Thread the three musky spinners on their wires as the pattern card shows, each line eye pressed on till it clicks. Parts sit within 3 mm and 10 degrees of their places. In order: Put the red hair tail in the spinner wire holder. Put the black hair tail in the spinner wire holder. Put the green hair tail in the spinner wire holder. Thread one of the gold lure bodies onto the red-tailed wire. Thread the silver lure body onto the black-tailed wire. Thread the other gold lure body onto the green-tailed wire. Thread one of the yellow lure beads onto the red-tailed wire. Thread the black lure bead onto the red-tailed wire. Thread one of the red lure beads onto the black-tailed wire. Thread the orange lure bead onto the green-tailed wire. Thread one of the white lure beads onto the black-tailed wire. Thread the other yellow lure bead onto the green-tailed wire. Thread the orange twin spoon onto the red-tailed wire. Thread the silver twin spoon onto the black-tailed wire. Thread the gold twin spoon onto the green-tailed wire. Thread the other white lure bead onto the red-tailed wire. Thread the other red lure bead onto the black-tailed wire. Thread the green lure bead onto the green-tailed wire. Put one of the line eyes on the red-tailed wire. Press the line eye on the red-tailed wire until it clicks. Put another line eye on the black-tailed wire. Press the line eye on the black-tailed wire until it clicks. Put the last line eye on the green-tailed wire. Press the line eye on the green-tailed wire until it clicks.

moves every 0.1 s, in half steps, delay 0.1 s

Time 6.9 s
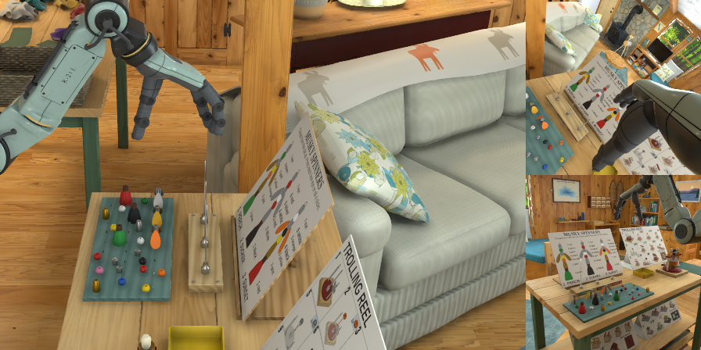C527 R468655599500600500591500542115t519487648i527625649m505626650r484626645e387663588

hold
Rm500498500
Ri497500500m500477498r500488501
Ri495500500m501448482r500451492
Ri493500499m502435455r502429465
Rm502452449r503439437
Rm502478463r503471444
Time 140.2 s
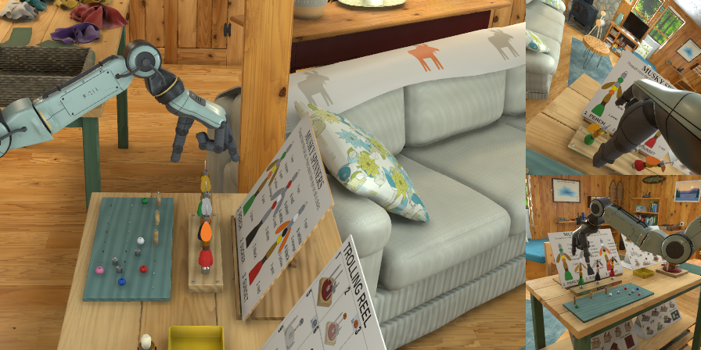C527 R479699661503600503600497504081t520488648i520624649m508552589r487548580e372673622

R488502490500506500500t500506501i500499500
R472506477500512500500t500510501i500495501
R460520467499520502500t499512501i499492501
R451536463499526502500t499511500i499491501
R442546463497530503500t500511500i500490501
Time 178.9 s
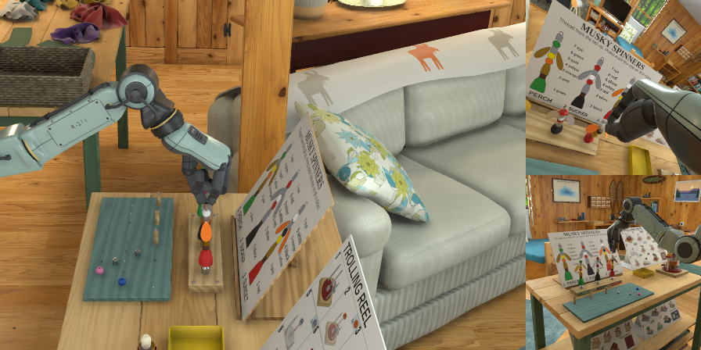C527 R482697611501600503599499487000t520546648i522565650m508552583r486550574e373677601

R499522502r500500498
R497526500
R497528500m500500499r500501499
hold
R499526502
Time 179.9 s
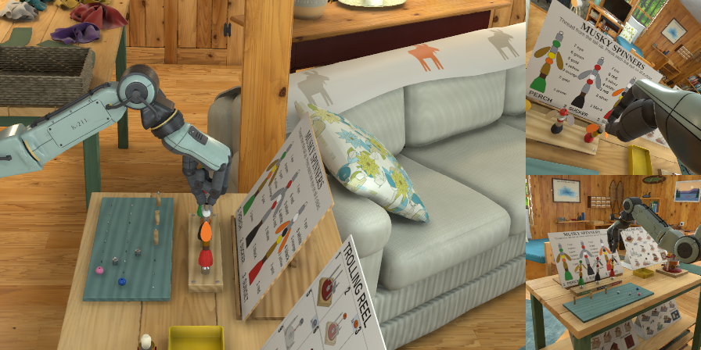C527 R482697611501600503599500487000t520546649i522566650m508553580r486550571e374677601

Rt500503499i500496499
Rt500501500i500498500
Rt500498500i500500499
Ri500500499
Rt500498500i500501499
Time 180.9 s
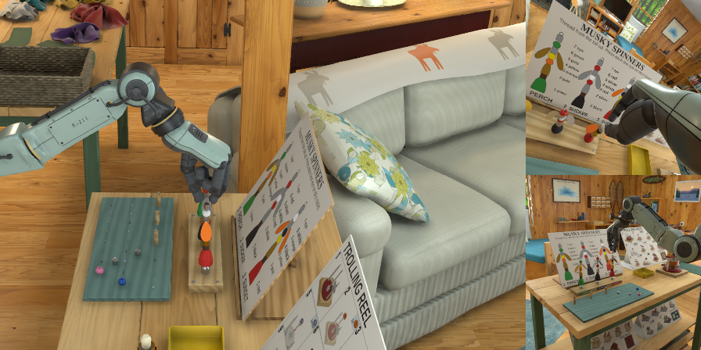C527 R482697611500600503599500487005t519539649i521574650m508553583r486549573e374676601

Rm500500506r500499505
Rm500500503r500500503
Ri499500500m500500503r500500502
hold
Rr500500501
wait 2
R496488502500492500500
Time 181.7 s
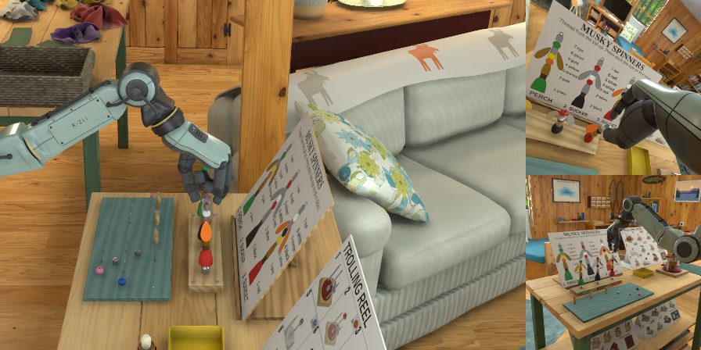C527 R482697611500600503599500487011t519534648i520578650m508552589r486549580e374676601

R492478504500482500500
R482480509500474500500
R473490511500468500500
R467502512500466500500
R466510511502466501500
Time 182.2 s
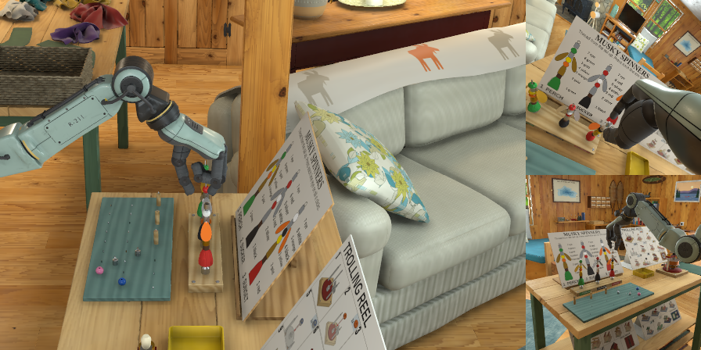C527 R478693613500600503600499509011t519534648i520578650m508552589r486549580e372678599

R465518508502466501500
R465522505502466501500
R466526504502466501500
R466528504500464500500
R465532502499464502500
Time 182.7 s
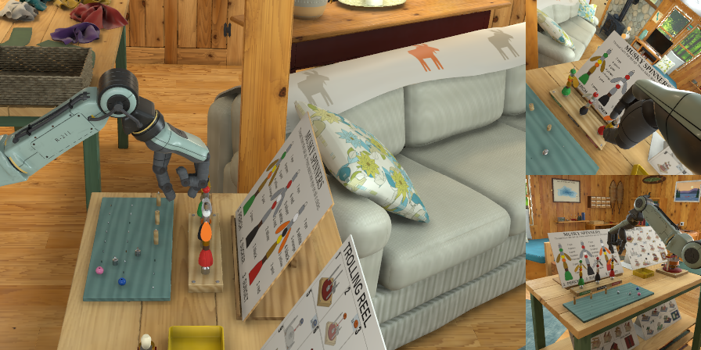C527 R468698615499600503591499541011t519534648i520578650m508552589r486549580e366682596

R465532502502466501500
R463534504502466501500
R463534504502466501500
R463534504502466501500
R461536504499466502500
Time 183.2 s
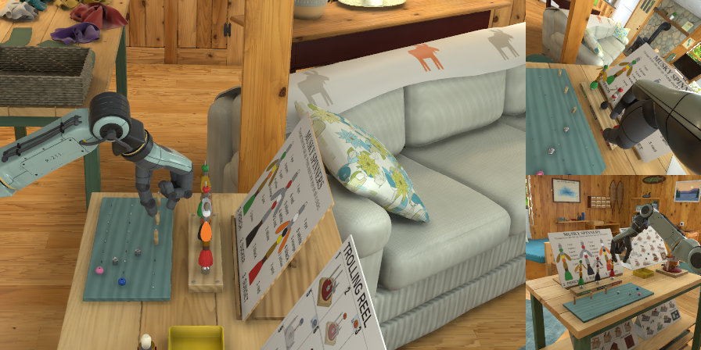C527 R458707616498600503573499569011t519534648i520578650m508552589r486549580e361686593

R459538506499466502500
R459538506502466501500
R457542506502466501500
R455544505500466500500
R451548507500468500500
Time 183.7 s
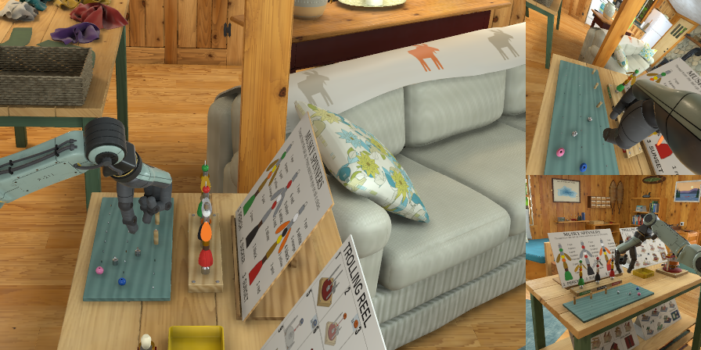C527 R446718617498600501546500589011t519534648i520578650m508552589r486549580e356689592

R451548507500470503500
R459538506500478503500
R472526503500488500500
R486514501500494500500
hold
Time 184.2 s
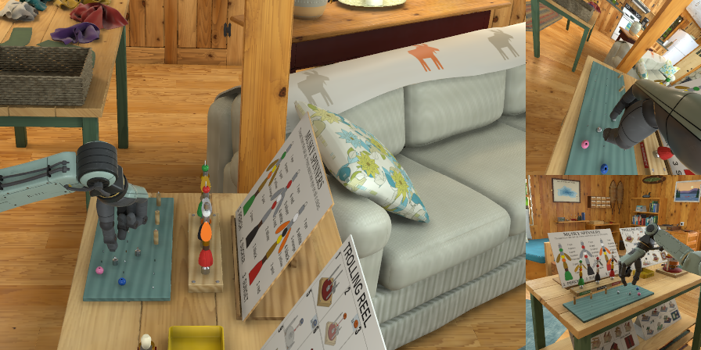C527 R436729619498600501527500596011t519534648i520578650m508552589r486549580e351691593

R500500500
hold
hold
R497518500
R497538500
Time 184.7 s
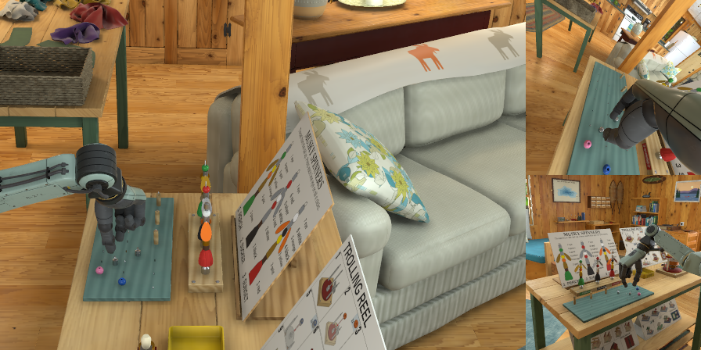C527 R436730619497600501527500596011t519534648i520578650m508552589r486549580e350692593

R499544502
R500540500t500501500i500499500
R500528500t500504500i500496500
R500516500
R500506500t500504500i501496500
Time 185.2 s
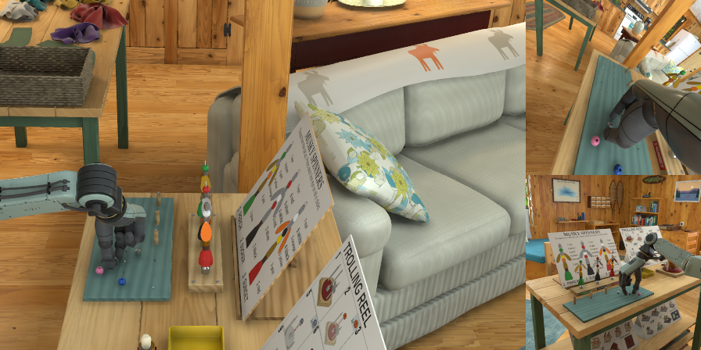C527 R435739619497600501527500596007t520537649i521575650m508552589r486549580e349692593

R498504499t500504500i501496500
R498506499t500504500i501495500
Rt500504500
R498508499t500504500i501494500
Rt500504500i501493499
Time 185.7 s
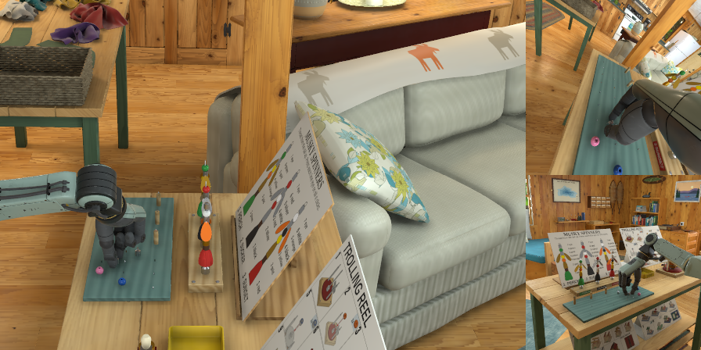C527 R436739619497600502527499596002t520542649i521573651m508552589r486549580e349692593

Rt500504500i501493499
Rt499500500i500496499
Rt500503499i501493498m500500498r500500498
Ri501493498m500500496r500500496
Rt501504499i501492498
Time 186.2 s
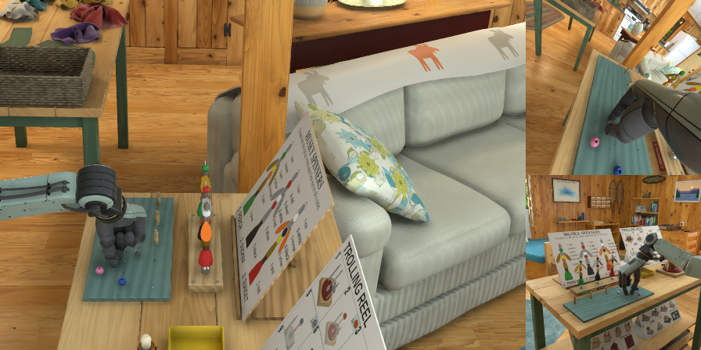C527 R436739619497600502527499596000t519544649i521572651m508552588r486549579e349692593

R498502496m500500496r500500497
R498498496m500500497r500501497
R498492499m500500497
R500484500i501495499
R499478502
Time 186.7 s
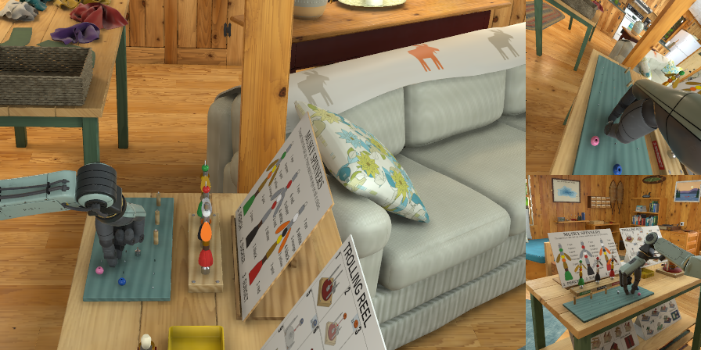C527 R435737619497600501527500596000t520543649i521569651m508552583r486550573e349692593

R502474501500502500500
R513460506500508500500
R527446511499514502500
R545436518499520502500
R558432524500526500500
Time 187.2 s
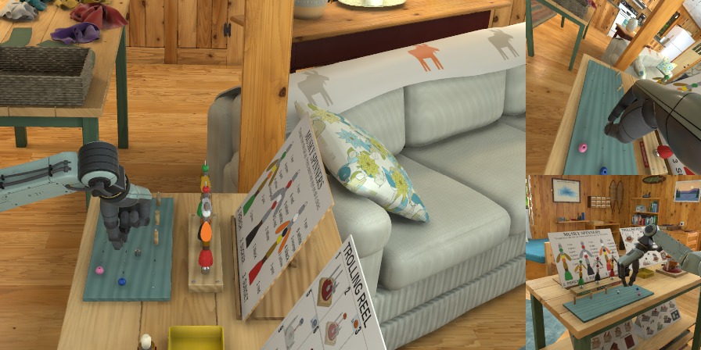C527 R441725621497600501536501593000t520543649i522569651m508552582r486550573e354690594

R567428528501530498500
R569430530500532500500
R570432528500532500500
R571434529500530497500
R573434531500530497500
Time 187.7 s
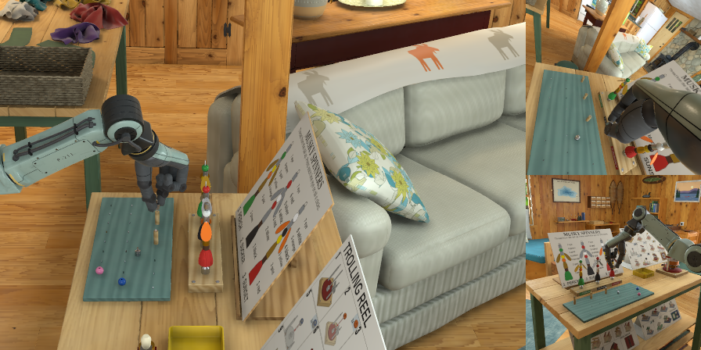C527 R460706629497600502562501579000t520543649i522569651m508552582r486550573e368681598

R574436529501530498500
R572444525500528500500
R568454521498524499500
R553468514500518497500
R535480508500512497500
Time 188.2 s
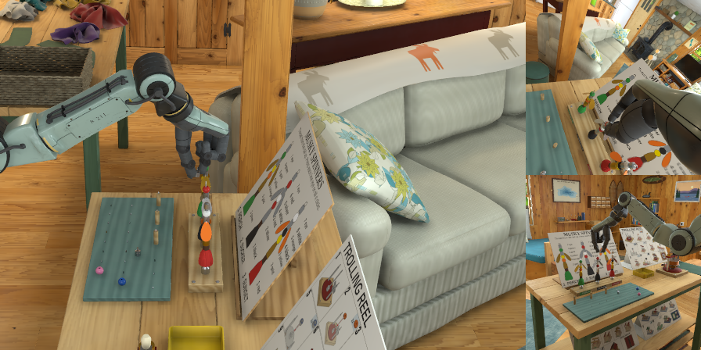C527 R478693635497600502578501563000t520543649i522569651m508552582r486550573e380671603

R516492503
hold
hold
hold
R500500500
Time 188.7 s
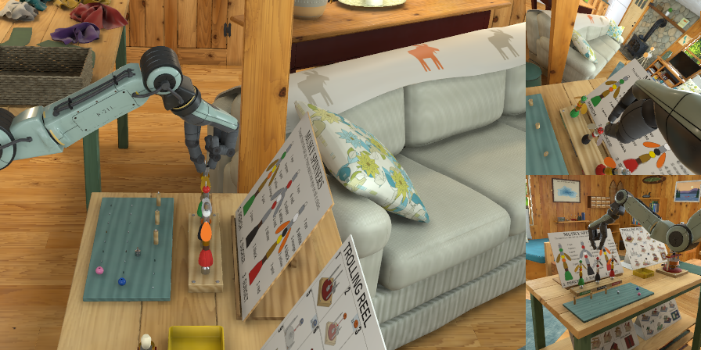C527 R481691636498600502580500560000t520543649i522569651m508552582r486550573e382668604

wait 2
R498512499
R498524499
R500528500
R500524500i500497499
R500520500t500501500i500499500
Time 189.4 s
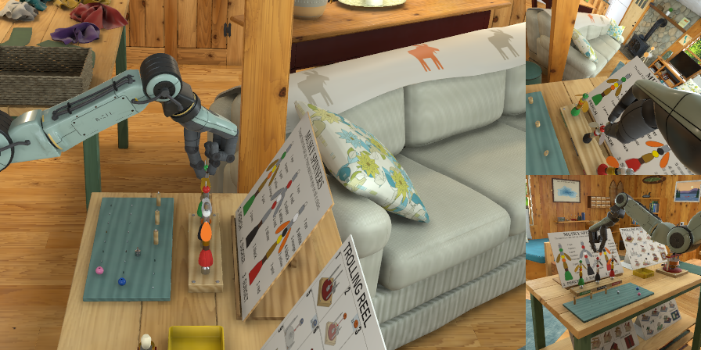C527 R481696636498600502580501560000t520543649i522569651m508552582r486550573e381670604

R500516500t500499500i500501500
R500508500
Rt500499500i500501500
R500500500t500499500i500501500
Rt500497500i499503500
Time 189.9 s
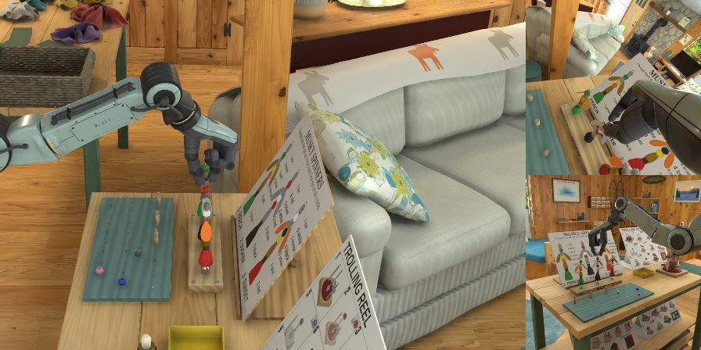C527 R481699636498600502580500560001t520541649i522571651m508552582r486550573e380670604

Rt500495499i499505499m500500502r500499502
Rt500497499i499504499m500499504r500499504
Rm500499504r500499505
Ri500501500m500500503
R500492500t500501500i500499500m500500503r500500502
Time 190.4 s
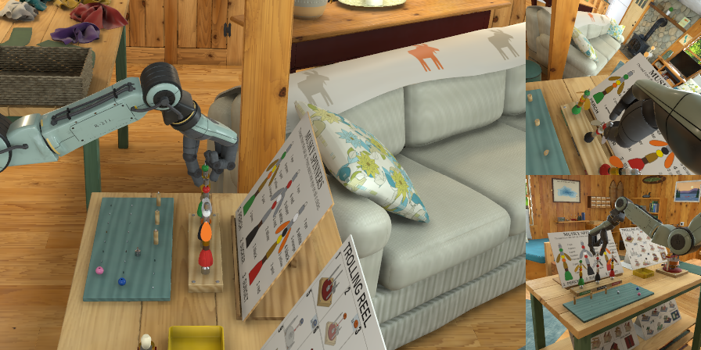C527 R481699636498600502580500560007t519537648i521575650m508552586r486549577e380670604

R501486498500502500500i500499500m500501502r500500501
R501488498501516498500m500501502r500500501
R500496500500530500500
R497500500500536500500
R497500500500536500500
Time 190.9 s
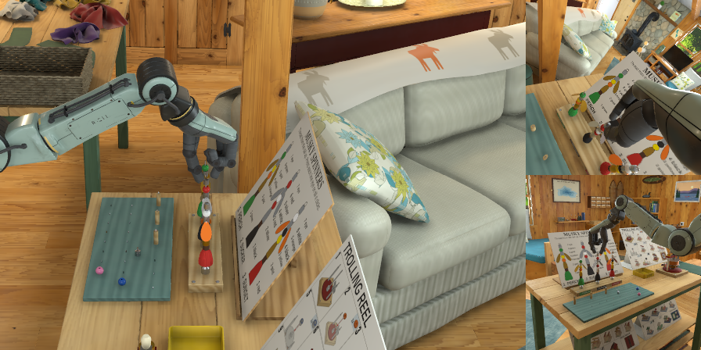C527 R481697635498600503588500547006t519538648i521574650m508553589r486548579e378672605

R499500502500536500500
R499500502500536500500
R498502499498536499500
R500500500498536499500
R499500502500536500500
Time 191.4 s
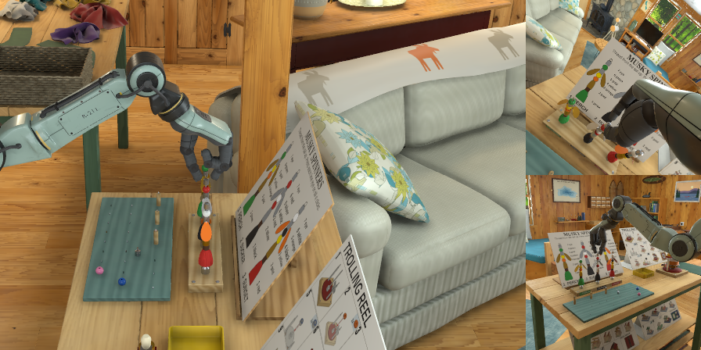C527 R481697635500600503599500514006t519538648i521574650m508553589r486548579e374675610

R497500500500532500500
R500500500498520499500
hold
R500500500
Rt500501500i500499500
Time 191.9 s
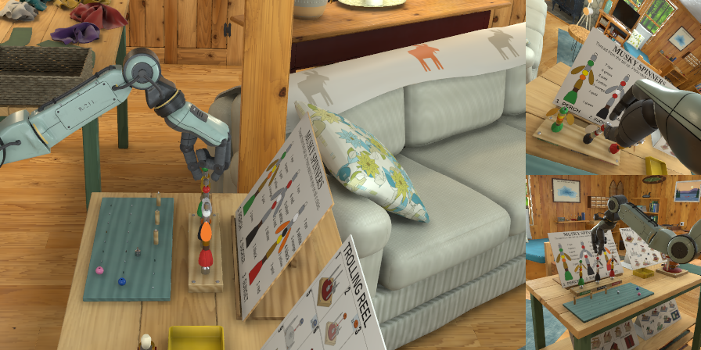C527 R481697635501600503600499494006t519538648i521574650m508553589r486548579e374675612

Rt500504500i501495500
hold
Rt500504500i501495500
Rt500504500i500495500
Ri500495500
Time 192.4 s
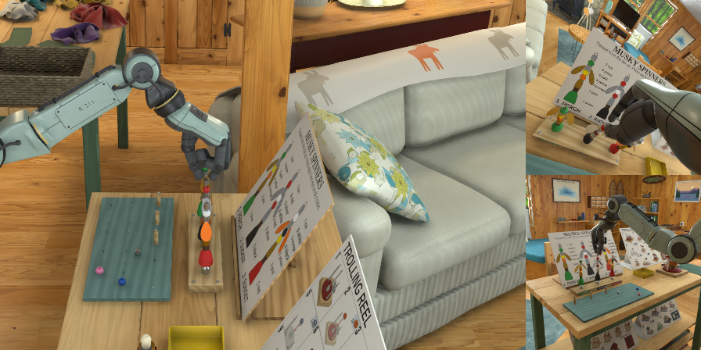C527 R481697635501600503600499494000t520543648i522568650m508553589r486548579e374675612

Rt500504500i500495500
Rt500504500i501496500
Rt500501499i500498499
Rt500504499i501494498m500500498r500500498
Ri501495498m500500496r500500496
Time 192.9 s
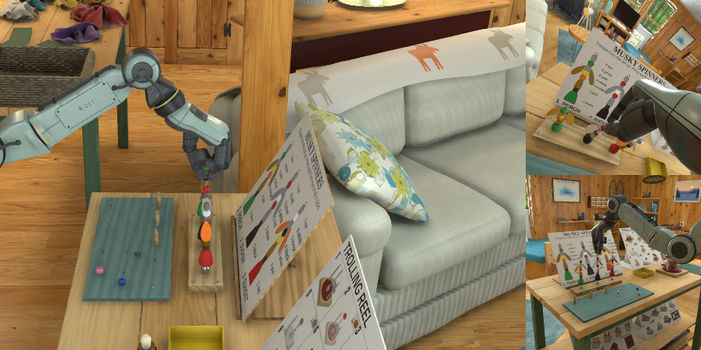C527 R481697635501600503600499494000t519545648i522565650m508553589r486548579e374675612

Rt501506498i501494498
Rm500500496r500500496
Rm500500496r500500497
Rt501505499m500500496r500501497
hold
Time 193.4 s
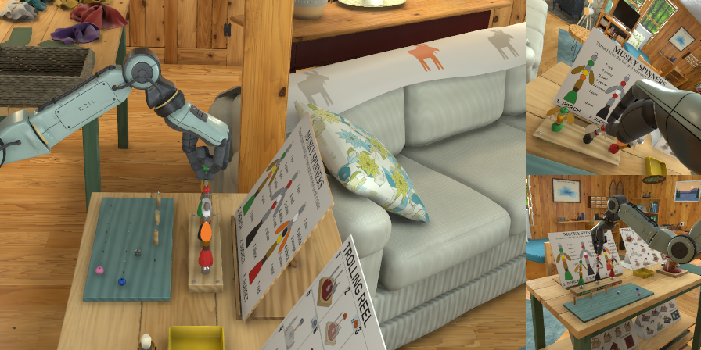C527 R481697635501600503600499494000t520545648i522564650m508553583r486549574e374675612

R500504500
R500508500i501495499m500500498r500501499
R499510502
R499512502500500503500
R500514500
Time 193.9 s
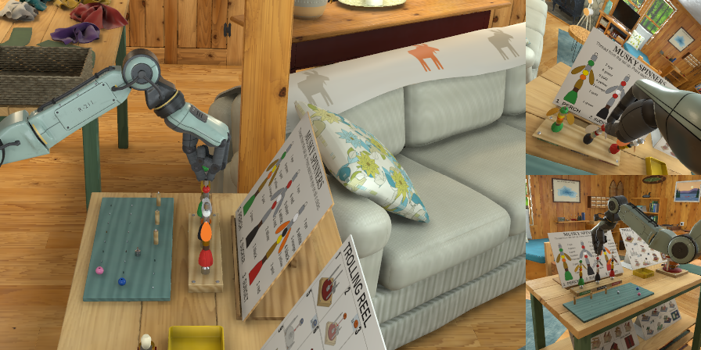C527 R481697635501600503600499494000t520545649i522564651m508553580r486550572e374675612

R500516500
R497518500
R497522500
R498526499499500502500
R498530499
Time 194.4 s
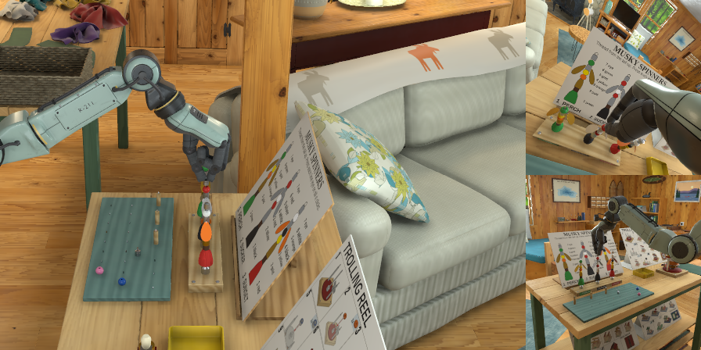C527 R481698635502600504600499494000t519545649i522564651m508553580r486550572e373675612

hold
R499526502
R499518502
R497506500
R497498500
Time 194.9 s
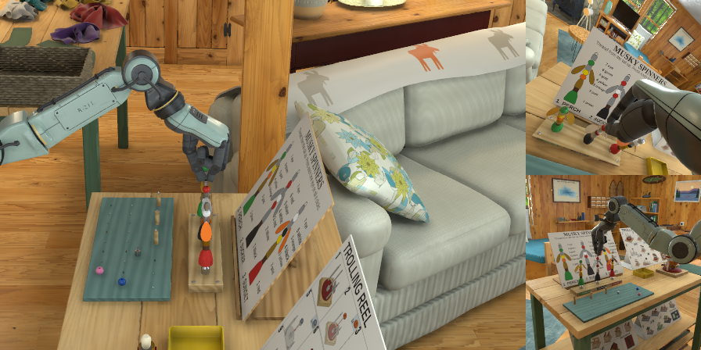C527 R481697635501600503600499494000t519545649i522564651m508553580r486550572e373675612

R499494502
R500494500
R498494499t500503499i500496498
Rt500501500i500498500
Rt500499500i501500500
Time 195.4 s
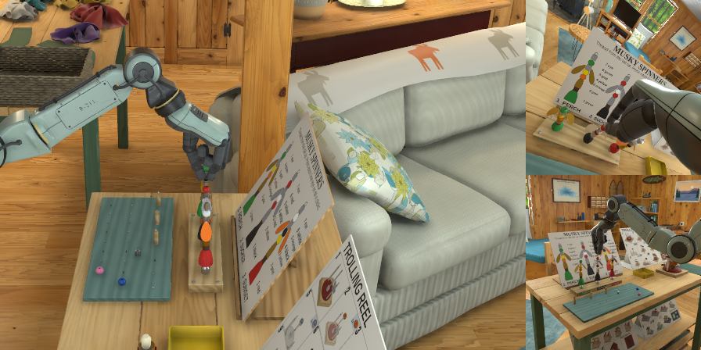C527 R481697635500600503600500494000t519546648i522565651m508553580r486550572e374675612

Ri500501500
R499500502t500498500
Ri499501500
Rt500496500i500503500
Rt500493500i499508499m500500503r500499502
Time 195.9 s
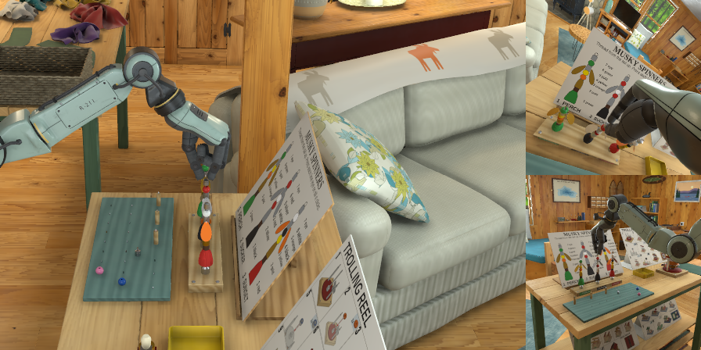C527 R481696635500600503600500494000t519543649i522567651m508553580r486550572e374675612

Rt501491500i499510499m500499506r500499505
Rt501492500i499509499m500500503r500499506
Rt500496500m500500503r500499505
Rt500499500m500500503r500499503
Rm500500503
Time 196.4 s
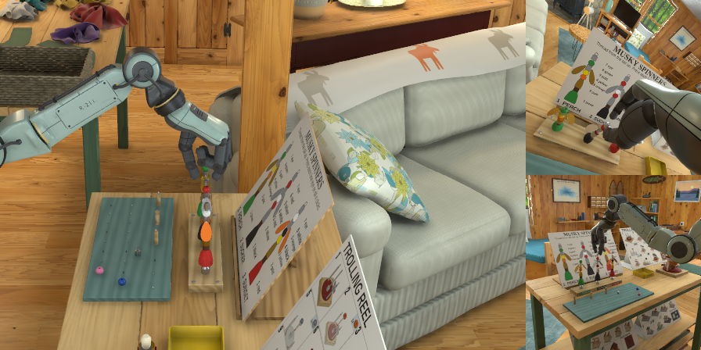C527 R480696635500600503600500494012t519534649i521577650m508552585r486548578e374675612

Rm500500503r500500501
Rm500500503r500500501
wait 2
R497488495500498500500
R490480490500496500500
R474492479500490500500
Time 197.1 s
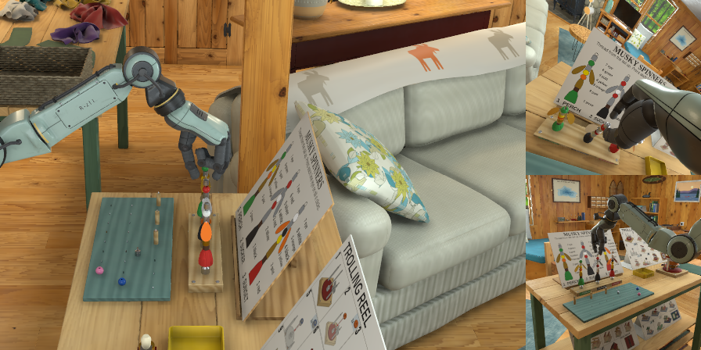C527 R480696635500600503600500495012t520534649i521578650m508552589r486548580e374675612

R456516472500486500500
R442542479500484500500
R432562491500484500500
R436576497500482500500
R443580497500480503500
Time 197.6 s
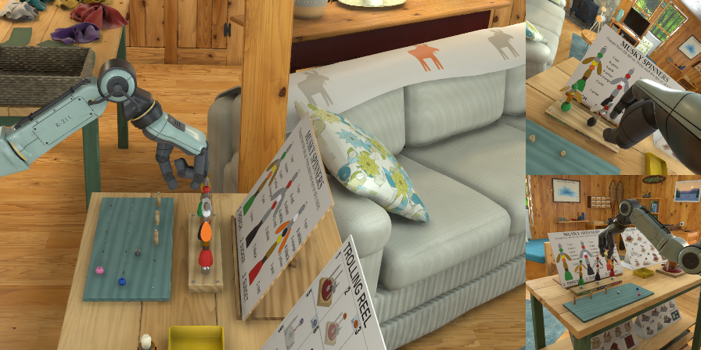C527 R466704630501600503600499509012t520534649i521578650m508552589r486548580e358687606

R443578495500482503500
R442574492502486501500
R445566492500490500500
R451554494500492500500
R463538495
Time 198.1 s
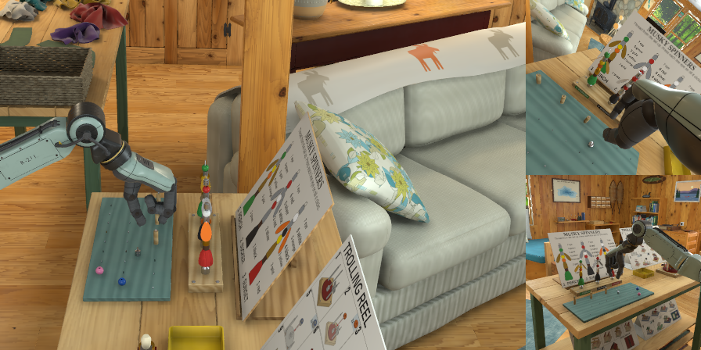C527 R450724629500600503597499523012t520534649i521578650m508552589r486548580e341695601

R475526495500498500500
R487514497
R496506499
hold
hold
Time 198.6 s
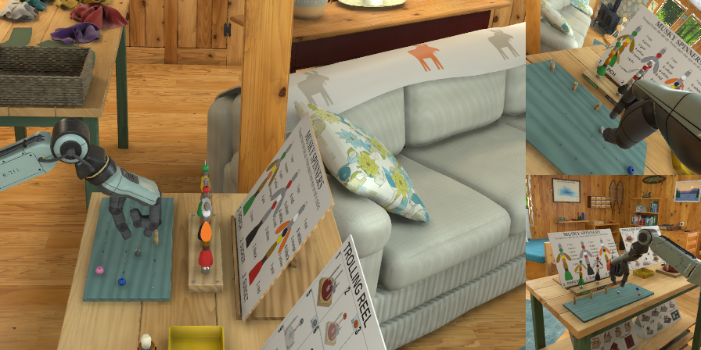C527 R446729628500600503597499525012t520534649i521578650m508552589r486548580e336697601

hold
R500518500
R500538500500498503500
R498544499
R501538498500500500500t500502500
R500528500t500505500i500497500
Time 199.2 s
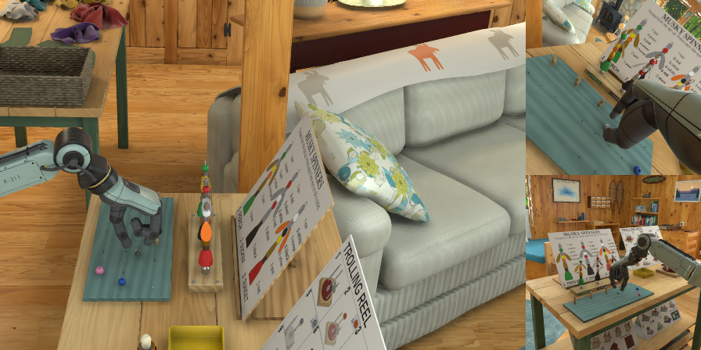C527 R446736628498600503597501525012t520534649i521578650m508552589r486548580e335697600

R499516502
R500508500t500504500
R500504500t500504500i500497500
Rt500505500
R500506500i500496501
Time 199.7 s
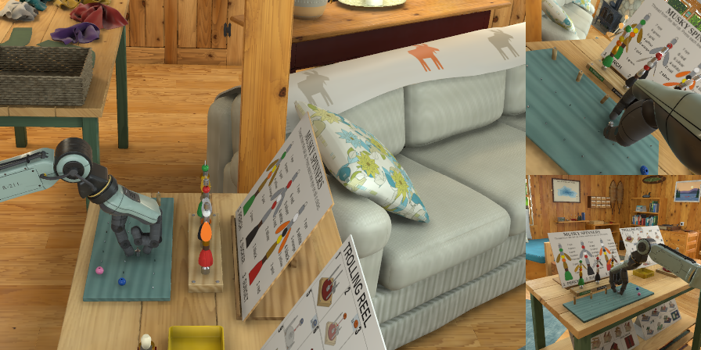C527 R446739628499600503597500525005t520539649i521575650m508552589r486548580e335697600

Rt500506499
Rt500507499i501495500
Ri501494500
Rt500502499i501496499
Rt500503498i500496498m500500497r500501497
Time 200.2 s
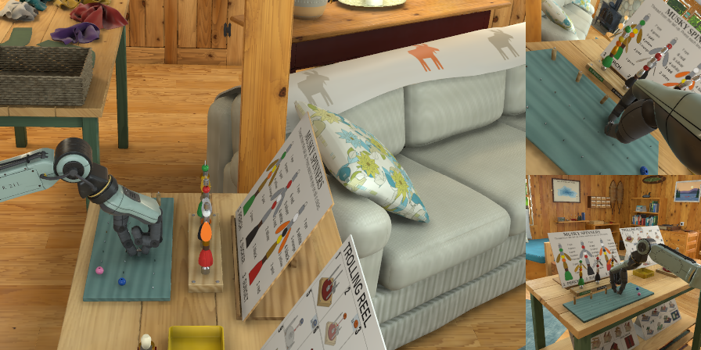C527 R446739628500600503597500525000t520543649i522570651m508552589r486548580e335697600

Rm500500496r500500496
Rt501505499i501494499
R497502500i501494499m500500496r500500497
R496496499
R497492500
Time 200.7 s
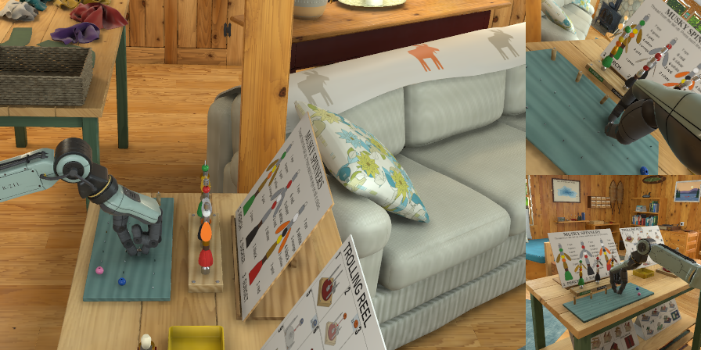C527 R446739628499600503597500525000t520543649i521570651m508552584r486549575e335697600

R500484500
R503478500
R502474501m500500499r500501499
R509462508
R517448517
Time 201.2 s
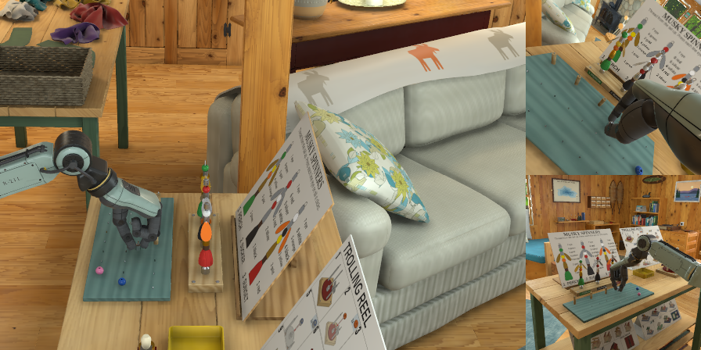C527 R446734628499600503597500525000t520543649i522569651m508552583r486549574e337697601

R532438531
R544432544
R551428549
R552428550
R552430553
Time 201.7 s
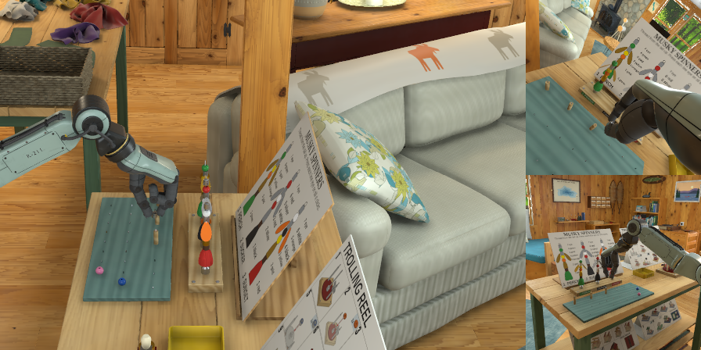C527 R457716638499600503597500525000t520543649i522569651m508552582r486550573e354689607

R552432553
R554434551
R555436552
R554442554
R547452551
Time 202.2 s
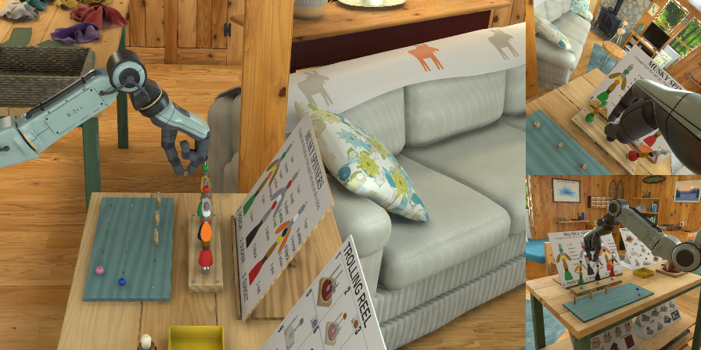C527 R472698653498600503597501525000t520543649i522569651m508552582r486550573e372675616

R535466539
R524478525
R511490512
hold
hold
